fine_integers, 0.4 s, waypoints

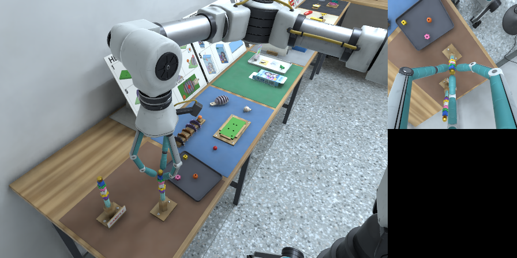R 525 105 168, 0 0 -100, -21 98 0, 18, tips 0 -15 199, 13 8 200, -14 8 200. Camera 301 448 671, 29 -68 -67, -91 -42 4
52515,10504,16837,-3329,31217,67,1833,0,-1531,19945,1309,825,19975,-1378,795,19979

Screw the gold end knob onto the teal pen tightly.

52539,10510,16880,-17481,26150,2,1809,0,-1537,19942,1300,828,19972,-1246,728,19973
